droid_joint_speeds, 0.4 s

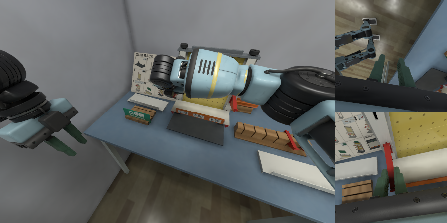R joints 129 8 -94 80 54 -90 93, 667 -36 230, 64 -23 -73, -35 -94 -1, 13. L joints 109 64 -56 128 -70 102 -35, 377 251 242, -8 -21 -97, 97 -22 -3, 28. Torso joints 336. Base. Head 0 43. Camera 219 0 521, 73 0 -69, 0 -100 0

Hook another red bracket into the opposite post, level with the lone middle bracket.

[0.00, 0.00, -0.04, 0.03, 0.00, 0.01, 0.05, 1.00, 0.00, 0.00, 0.00, 0.00, 0.00, 0.00, 0.00, 0.75, 0.001, 0.000, 0.000, 0.000, 0.00, 0.00]
